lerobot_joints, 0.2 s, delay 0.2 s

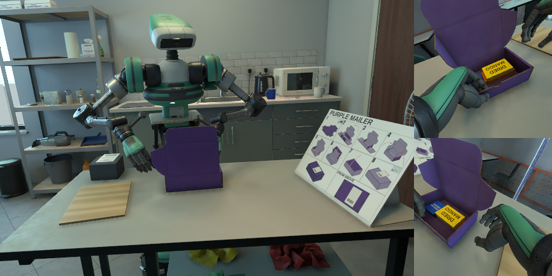R joints 11 54 -21 115 54 -47 35, 475 -180 94, 2 46 -89, 99 10 7, 35, tips 15 22 124, 21 72 125, 4 72 125, -12 72 122, -27 74 109. L joints 35 45 -60 115 29 -48 60, 446 33 55, -3 -38 -92, -97 22 -7, 4, tips 15 -36 124, 21 -56 125, 4 -53 126, -13 -52 122, -28 -55 109. Torso joints 284. Base. Camera 1509 -209 456, -94 24 -25, 26 97 -5
{"right_j1.pos": 11.1, "right_j2.pos": 53.7, "right_j3.pos": -21.4, "right_j4.pos": 115.2, "right_j5.pos": 54.0, "right_j6.pos": -46.6, "right_j7.pos": 34.6, "right_grip.pos": 37, "right_thumb_x.pos": 15.1, "right_thumb_y.pos": 21.7, "right_thumb_z.pos": 124.0, "right_index_x.pos": 21.2, "right_index_y.pos": 71.7, "right_index_z.pos": 125.4, "right_middle_x.pos": 3.7, "right_middle_y.pos": 72.2, "right_middle_z.pos": 125.0, "right_ring_x.pos": -12.3, "right_ring_y.pos": 72.1, "right_ring_z.pos": 121.6, "right_little_x.pos": -27.3, "right_little_y.pos": 74.3, "right_little_z.pos": 108.9, "left_j1.pos": 35.4, "left_j2.pos": 45.5, "left_j3.pos": -59.7, "left_j4.pos": 115.0, "left_j5.pos": 29.0, "left_j6.pos": -48.2, "left_j7.pos": 59.6, "left_grip.pos": 4, "left_thumb_x.pos": 15.4, "left_thumb_y.pos": -35.6, "left_thumb_z.pos": 124.2, "left_index_x.pos": 21.1, "left_index_y.pos": -55.7, "left_index_z.pos": 125.4, "left_middle_x.pos": 4.2, "left_middle_y.pos": -52.6, "left_middle_z.pos": 125.7, "left_ring_x.pos": -12.6, "left_ring_y.pos": -51.8, "left_ring_z.pos": 121.9, "left_little_x.pos": -27.7, "left_little_y.pos": -54.8, "left_little_z.pos": 109.0, "t1.pos": 283.8, "forward.pos": 0.0, "left.pos": 0.0, "turn_left.pos": 0.0}

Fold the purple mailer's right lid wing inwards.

{"right_j1.pos": 23.5, "right_j2.pos": 47.2, "right_j3.pos": -25.9, "right_j4.pos": 100.4, "right_j5.pos": 59.5, "right_j6.pos": -48.6, "right_j7.pos": 24.9, "right_grip.pos": 51, "right_thumb_x.pos": 15.2, "right_thumb_y.pos": 14.6, "right_thumb_z.pos": 124.0, "right_index_x.pos": 21.2, "right_index_y.pos": 78.9, "right_index_z.pos": 125.4, "right_middle_x.pos": 3.7, "right_middle_y.pos": 79.3, "right_middle_z.pos": 125.0, "right_ring_x.pos": -12.3, "right_ring_y.pos": 80.2, "right_ring_z.pos": 121.6, "right_little_x.pos": -27.4, "right_little_y.pos": 81.7, "right_little_z.pos": 108.9, "left_j1.pos": 34.8, "left_j2.pos": 45.0, "left_j3.pos": -60.0, "left_j4.pos": 114.0, "left_j5.pos": 28.2, "left_j6.pos": -47.3, "left_j7.pos": 59.5, "left_grip.pos": 0, "left_thumb_x.pos": 16.4, "left_thumb_y.pos": -50.1, "left_thumb_z.pos": 120.4, "left_index_x.pos": 20.2, "left_index_y.pos": -47.3, "left_index_z.pos": 122.8, "left_middle_x.pos": 4.2, "left_middle_y.pos": -49.3, "left_middle_z.pos": 123.9, "left_ring_x.pos": -12.6, "left_ring_y.pos": -47.3, "left_ring_z.pos": 121.8, "left_little_x.pos": -27.5, "left_little_y.pos": -50.2, "left_little_z.pos": 109.0, "t1.pos": 283.8, "forward.pos": 0.0, "left.pos": -0.1, "turn_left.pos": 0.0}
